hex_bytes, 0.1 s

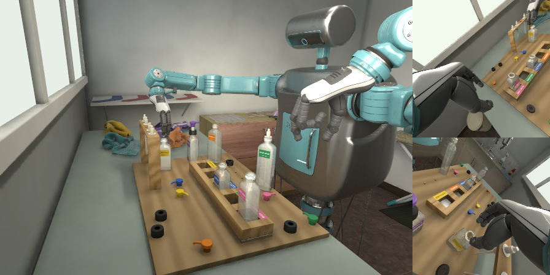R -162 265 1004, -1 100 0, 33 0 -94, 38, tips 15 20 124, 24 74 126, 7 73 125. L 212 135 495, -1 98 21, 100 0 3, 25, tips 15 -19 124, 15 -74 125, 7 -44 74. Base. Camera 447, 0 28 96, 100 -2 0

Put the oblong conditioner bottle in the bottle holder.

7E87FF85A8008008009A4800800800800800800800800800800800800800800800BCE800800800800800800800800800800800800
